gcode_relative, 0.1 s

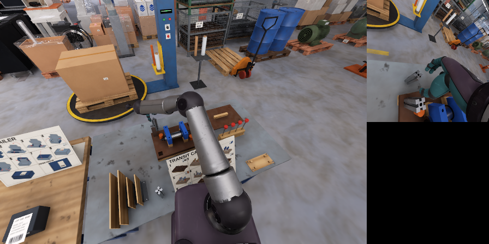R 654 346 1001, 0 0 -100, 97 -25 0, 53, tips 15 13 124, 24 81 125, 6 81 125, -10 40 64, -21 39 59. Base. Camera 20 151 1701, 63 -4 -77, -6 -100 0

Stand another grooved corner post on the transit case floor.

G91 G1 X6.7 Y1.0 Z-9.2 A0.0 B0.1 C-3.4 S53.9
